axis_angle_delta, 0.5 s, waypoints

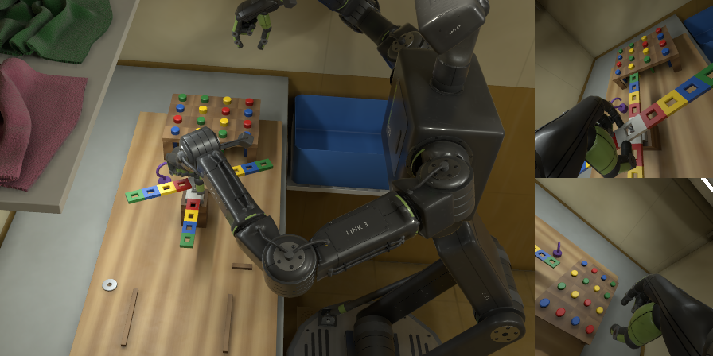R 420 -354 278, 0 0 -100, 100 0 0, 21, tips 15 21 125, 15 72 125, 6 43 74, -10 40 66, -21 39 59. L 519 26 145, -3 -1 -100, -41 91 0, 13, tips 17 -27 107, 17 -65 108, 6 -45 63, -10 -43 56, -22 -42 51. Base. Camera 388 1103 1161, -2 -74 -67, -100 -3 6

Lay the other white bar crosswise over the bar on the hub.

right position: 0.0 0.0 0.0; thumb: 0.0 0.0 -0.1; index: 0.0 0.0 0.0; middle: 0.0 0.0 0.1; ring: 0.0 0.0 0.0; little: 0.0 0.0 0.0
left position: 1.7 -1.8 -0.2; rotation: -0.02 0.04 -1.00 20.8; gripper: 0.0; thumb: 0.0 -0.9 -0.5; index: 0.2 1.2 -0.6; middle: 0.0 0.0 0.1; ring: 0.0 0.1 0.0; little: 0.0 0.0 0.0
base: 0.0 0.0 0.0
